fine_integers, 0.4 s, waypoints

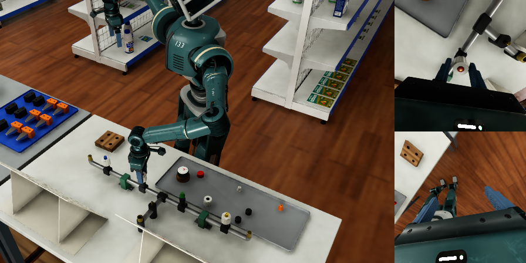R 300 -297 1226, 0 0 -100, 0 -100 0, 110. L 423 354 956, 0 0 -100, 60 80 0, 42. Base. Camera 721 1441 2127, -34 -68 -65, -90 44 1
29989,-29651,122577,31392,-8,-73,11000,42259,35364,95621,-10005,-29780,57,4168,0,0,0

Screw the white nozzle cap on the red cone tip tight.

29984,-29675,122507,31437,-8,12,11000,42292,35393,95604,3973,-31174,55,4168,-8,-3,0
